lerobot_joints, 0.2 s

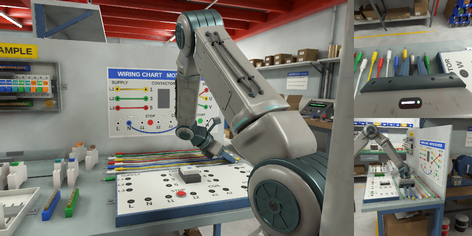R joints -5 39 -18 109 -59 54 -44, 501 -259 19, -16 -80 -57, -98 19 1, 19. Torso joints 473. Base. Camera -118 289 292, 88 -45 -14, -45 -89 2
{"j1.pos": -4.5, "j2.pos": 39.1, "j3.pos": -18.1, "j4.pos": 109.3, "j5.pos": -58.9, "j6.pos": 53.7, "j7.pos": -43.9, "grip.pos": 18, "t1.pos": 472.5, "forward.pos": 0.0, "left.pos": 0.0, "turn_left.pos": 0.0}

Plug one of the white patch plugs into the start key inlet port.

{"j1.pos": -4.5, "j2.pos": 39.8, "j3.pos": -18.1, "j4.pos": 109.3, "j5.pos": -59.0, "j6.pos": 53.3, "j7.pos": -43.3, "grip.pos": 18, "t1.pos": 472.5, "forward.pos": 0.0, "left.pos": 0.0, "turn_left.pos": 0.0}
